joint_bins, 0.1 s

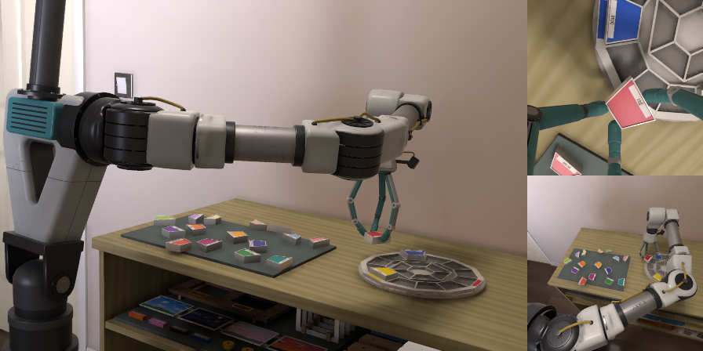R joints 93 56 -78 69 -95 102 4, 617 -404 70, -7 0 -100, -99 -15 7, 34, tips 0 -15 198, 36 20 200, -12 6 198. Torso joints 258. Base. Camera -776 -1072 494, 80 56 -19, 58 -81 4

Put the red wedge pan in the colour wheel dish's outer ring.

128 134 129 121 127 126 105 28 128 128 128 128 128 128 128 128 128 128 128 128 128
